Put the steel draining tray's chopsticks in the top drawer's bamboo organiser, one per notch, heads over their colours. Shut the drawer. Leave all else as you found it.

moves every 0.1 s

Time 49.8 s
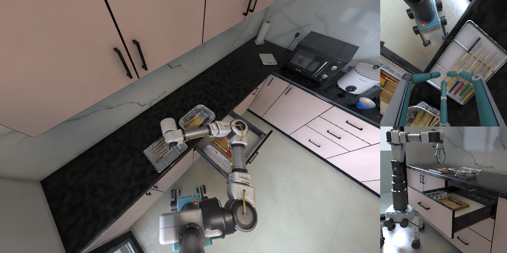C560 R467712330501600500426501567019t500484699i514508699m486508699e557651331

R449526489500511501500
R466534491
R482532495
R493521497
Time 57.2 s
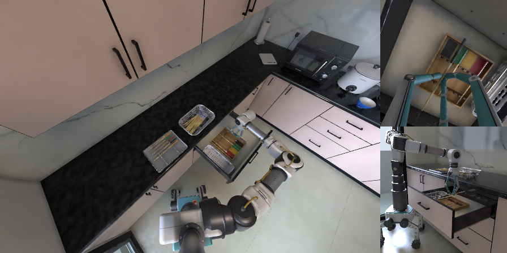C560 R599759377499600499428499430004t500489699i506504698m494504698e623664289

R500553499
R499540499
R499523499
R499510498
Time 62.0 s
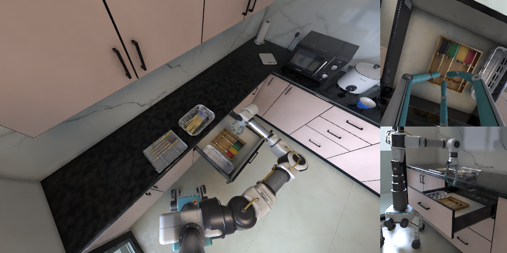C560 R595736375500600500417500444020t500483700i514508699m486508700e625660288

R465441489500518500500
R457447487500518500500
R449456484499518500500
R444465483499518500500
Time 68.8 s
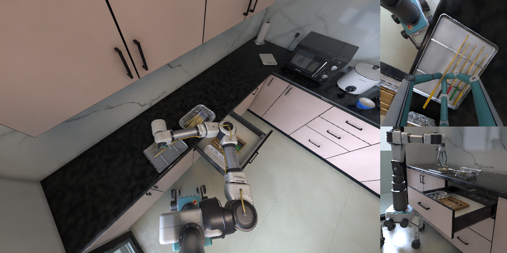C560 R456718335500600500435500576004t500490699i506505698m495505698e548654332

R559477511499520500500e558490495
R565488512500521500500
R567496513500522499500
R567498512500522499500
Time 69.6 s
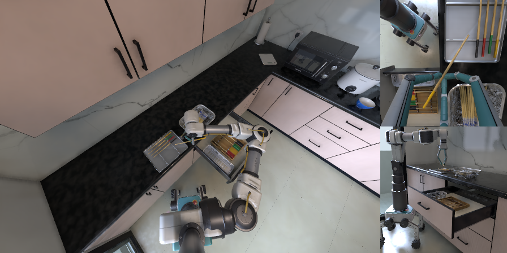C560 R501712344500600500480500598004t500490699i506505698m495505698e589652321

R567499513500521499500
R567499513500521499500
R567499513500521500500
R567499513500522500500
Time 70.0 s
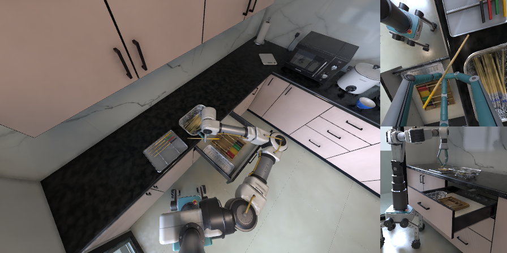C560 R525712348500600500506500600004t500490699i506505698m495505698e607652310

R568501513500522499500
R567503512500521499500
R566507512500521499500e532501463
R565512512500521499500e529501464
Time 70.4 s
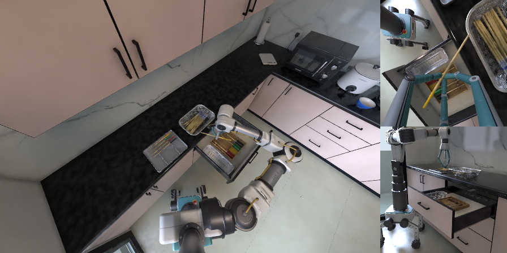C560 R548713353499600499531501595004t500490699i506505698m495505698e620653297

R562521512500522499500
R559530511500521499500
R553539510500521499500
R546547508501521500500t500506498i495496498
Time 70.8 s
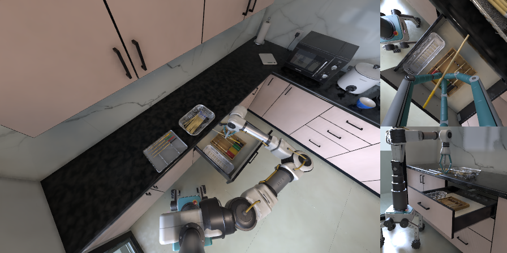C560 R569723357500600499555501584004t500490699i506505698m495505698e627655286

R536555506501519500500
R528560505501515500500
R520564503501509499500
R513565502e498515501
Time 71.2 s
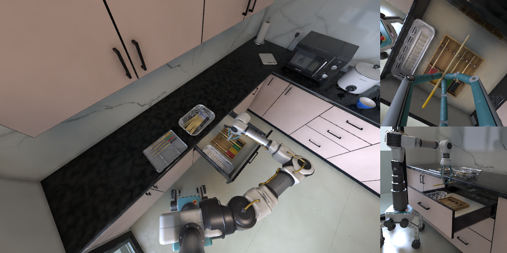C560 R581744360499600499570501571004t500490699i505505698m495505698e629660282

R506566500
R502564499
R500555499
R500542499
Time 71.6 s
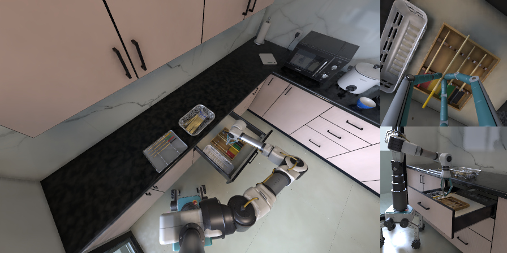C560 R583766360500600499571501571004t500490699i505505698m495505698e627666284

R499524499
hold
hold
R499498499500500500500
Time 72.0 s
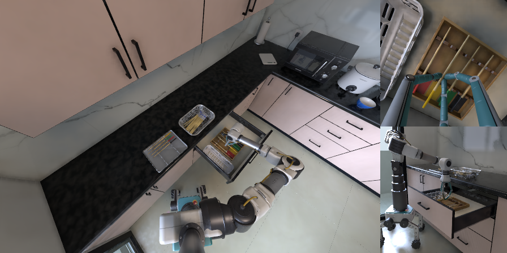C560 R583773360500600500571500571004t500490699i505505698m495505698e626668285

hold
hold
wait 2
R499508499
R499516499
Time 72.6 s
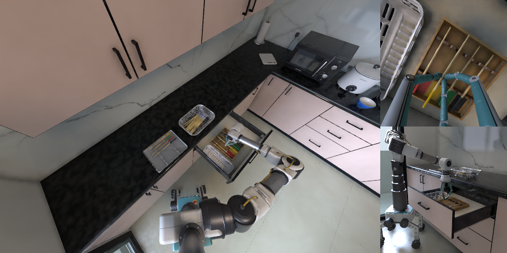C560 R583773360500600500571500571004t500490699i505505698m495505698e626669285

R499521499
R499517500
R499510499
R499504498501500500500
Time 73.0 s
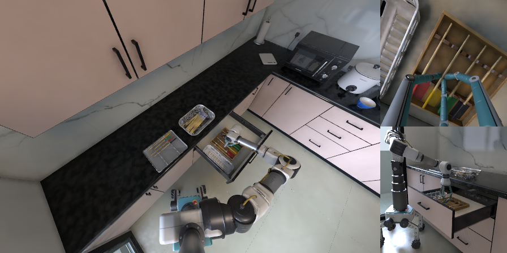C560 R583780360500600499571501571004t500490699i505505698m495505698e624671286

R499500499
hold
hold
hold
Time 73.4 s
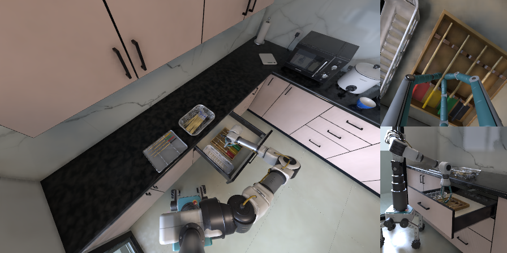C560 R582780360500600500571500571004t500490699i505505698m495505698e624671286

Rt500504499i497497499m503497499
Rt500501500i499499500m501499500
Rt500499500i501500500m499500500
Rt500499500i501501500m499500500
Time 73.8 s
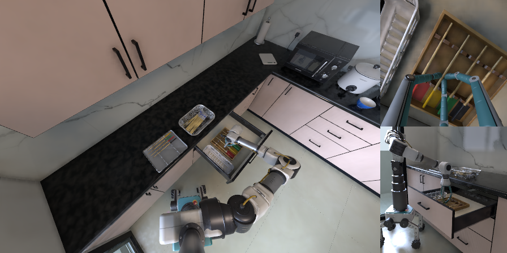C560 R582780360500600500571500571006t500488699i506506698m494506698e624671286

Rt500498500i502501500m498501500
Rt500498500i502501500m498501500
Ri502501500m498501500
Rt500499500i503501500m497501500
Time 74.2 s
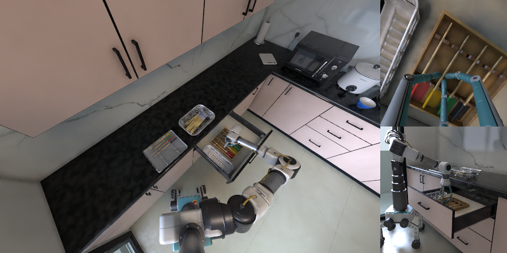C560 R582780360500600500571500571011t500486699i508507698m492507698e624671286

Rt500499500i504501501m496501501
Rt500499500i504500501m496501501
Rt500499500i503500501
hold
Rm499500500
hold
R500497499t500499500i501501500m499500500
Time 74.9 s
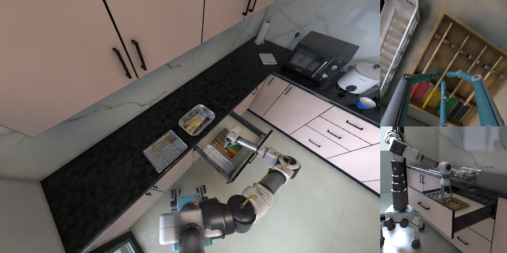C560 R582780360500600500571500571018t500485699i513508699m487508699e624671286

R500487499
R499474499
R499457499e506483496
R499445499500499500500
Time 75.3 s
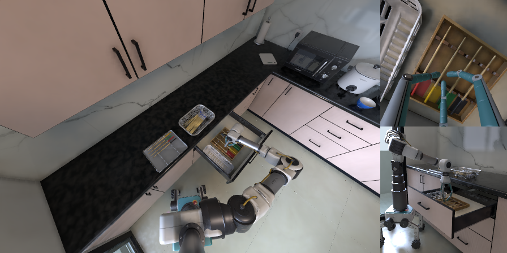C560 R583773360500600500571500571019t500484699i514508699m486508699e626669284

R499437499500497500500
R497434499500494500500
R494433498499489499500
R490433498499484499500
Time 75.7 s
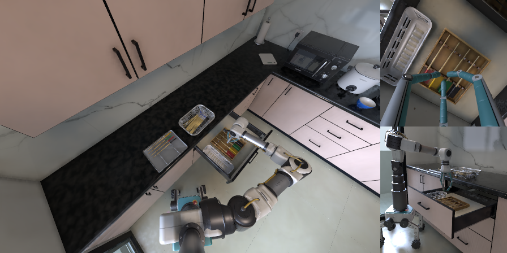C560 R582751360500600501566499575019t500484699i514508699m486508699e628662282

R483434497499482500500
R476437495499481500500e498483506
R467442494500481500500
R460447493500481500500
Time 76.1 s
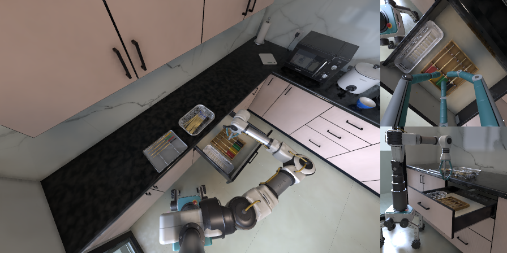C560 R575730359500600501547499588020t500484699i514508699m486508699e628656284

R452455492499481500500
R446462491499481500500
R440471490499481500500
R437478489500481500500e477493531
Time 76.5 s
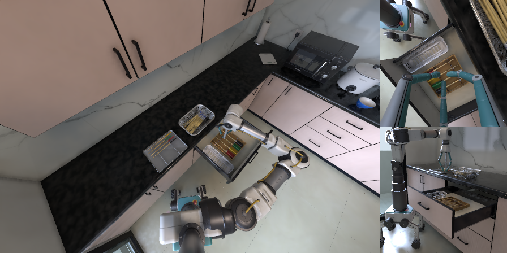C560 R557716357500600500526500597020t500484699i514508699m486508699e622653293

R436485489500481500500
R435491489500481500500
R434495489500481500500
R433497488500482500500
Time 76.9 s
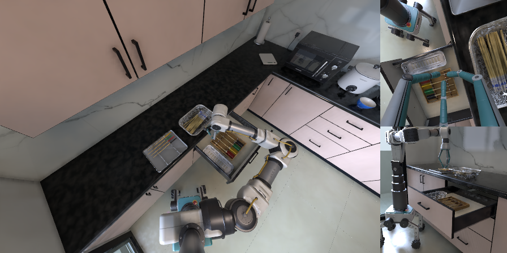C560 R535712353500600500503500600020t500484699i514508699m486508699e612651305

R433498488500482500500e460499533
R433499489500481500500e457499532
R434499489500481501500e455499530
R434499489500481501500e453500528
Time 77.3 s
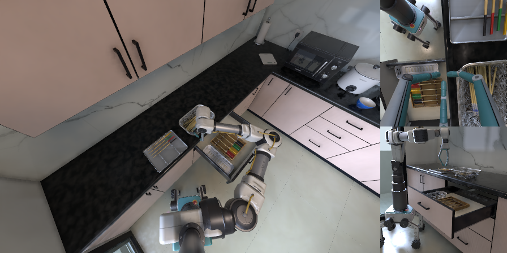C560 R512712350501600500480500598020t500484699i514508699m486508699e596651317

R434499488500481501500
R434499488500481500500
R434499488500481500500
R434499489500481500500
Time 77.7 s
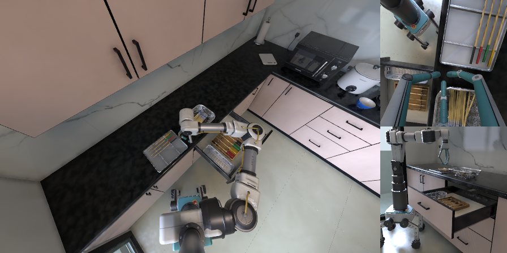C560 R489712346501600500458500591020t500484699i514508699m486508699e577651326

R434499489500481501500
R434499488500481501500e442498512
R434500488500481501500
R435503489501483500500
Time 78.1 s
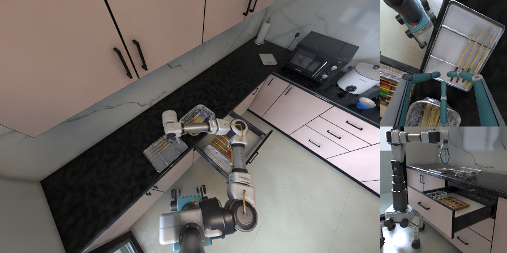C560 R467712342500600500439501579020t500484699i514508699m486508699e557650331

R442515490501488500500
R452528491
R469534494500497501500
R484530497
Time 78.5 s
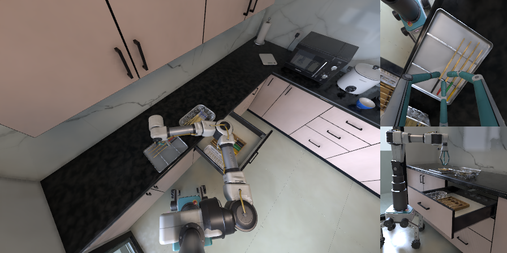C560 R450720340501600500430501572020t500484699i514508699m486508699e541654332

R495520498
hold
hold
R499499499
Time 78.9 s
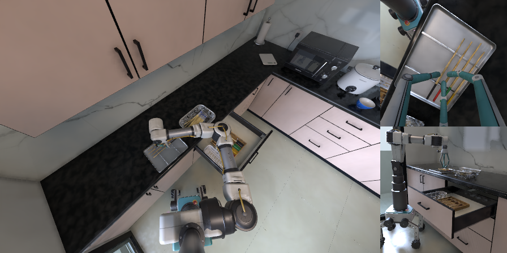C560 R449725339500600500430500571020t500484699i514508699m486508699e540658332

hold
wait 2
R499506499
R499513499500501500500
R499518499
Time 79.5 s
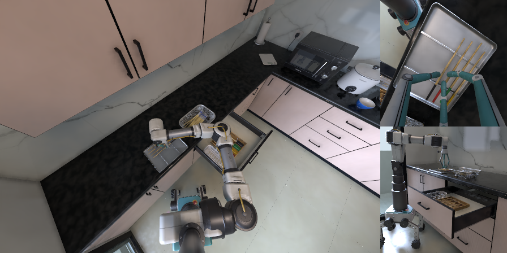C560 R449727339500600500430500572020t500484699i514508699m486508699e540659331

R499517499
R499515499
R499512499e499504500
R499507500
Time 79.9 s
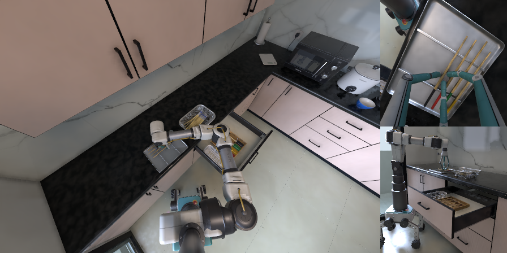C560 R448733339500600500431500572020t500484699i514508699m486508699e540662331

R499503500
R499500499
hold
hold
Rt500504500i496498500m504498500
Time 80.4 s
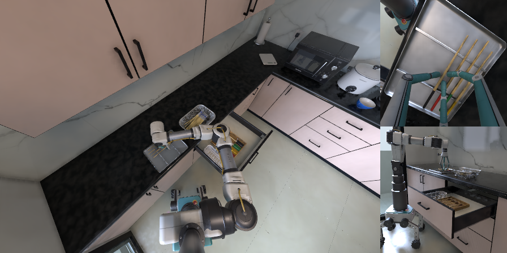C560 R448734339500600500431500572019t500484699i514508699m486508699e540661331

hold
Rt500504500i497498500m504498500
Rt500501500m501499500
Rt500505499i494496498m506496498
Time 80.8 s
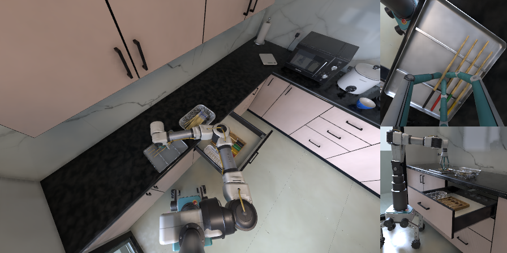C560 R448734339500600500431500572011t500488699i510506699m490506699e540661331

Rt500507498i492495497m508495497
Ri493495497
Rt500507497i496496498m504495498
Rt500507498i495496498m505495498
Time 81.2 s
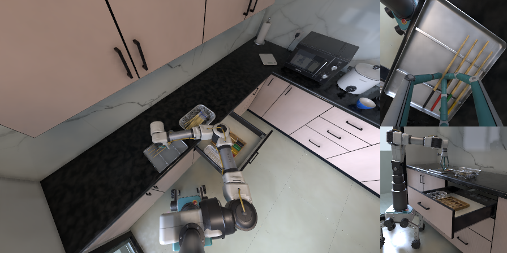C560 R448734339500600500431500572004t500490699i506505698m494505698e540661331

hold
hold
R499488499
R501476500
